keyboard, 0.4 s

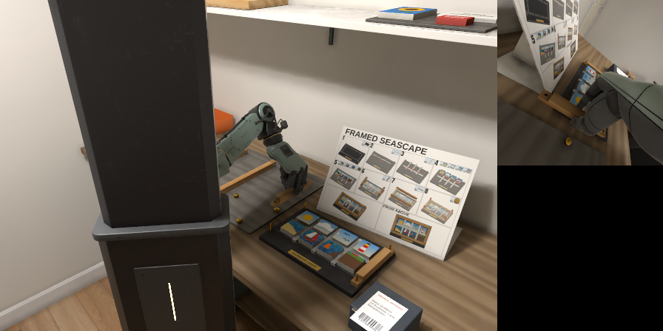R 125 678 1096, 0 100 1, 68 1 -73, 8, tips 19 37 149, 21 73 150, 8 54 76, -14 52 67. Base. Camera 782, -1 47 88, 100 3 0

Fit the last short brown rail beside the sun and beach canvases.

> a14 f16 s50 e1 x8
